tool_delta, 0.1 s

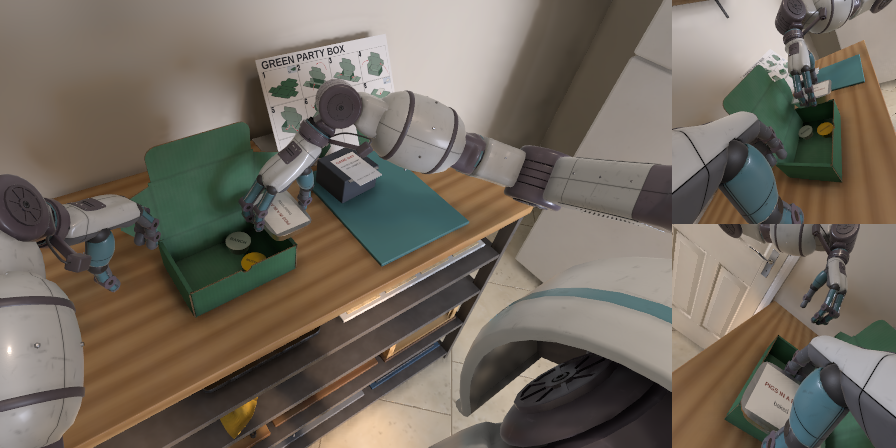R -56 653 673, -8 100 2, -81 -5 -59, 85, tips 22 6 154, 30 112 155, 6 111 155. L -289 603 484, 3 100 8, -34 9 -94, 71, tips 21 -12 153, 30 -104 154, 5 -104 154. Base. Camera 1650, 7 71 70, 100 -9 0

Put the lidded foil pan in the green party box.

R492552504499499500485t500507500i500496500m500497500 L500500500500500500501t500500500i500500500m500500500 B500500500
